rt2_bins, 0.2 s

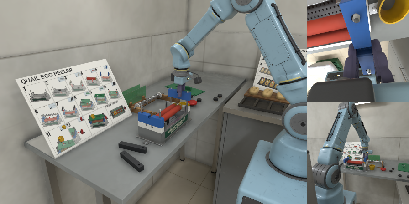R 533 -86 129, 1 -1 -100, 0 -100 1, 19. Base. Camera 109 756 474, 52 -77 -38, -83 -56 0

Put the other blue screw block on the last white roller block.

0 128 128 112 128 128 128 255 128 128 128
